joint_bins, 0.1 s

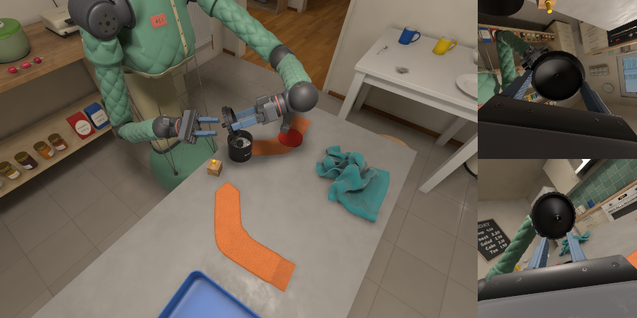R joints -10 8 9 136 -120 28 -16, 628 -262 182, 90 34 27, 42 -82 -38, 36. L joints 62 9 -58 81 -57 84 86, 702 -238 232, -66 -67 -33, 53 -73 43, 93. Torso joints 666. Camera 1041 -668 729, -38 49 -78, 79 61 0

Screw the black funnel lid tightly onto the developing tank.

127 128 127 130 115 140 130 84 133 130 123 132 120 128 133 193 128
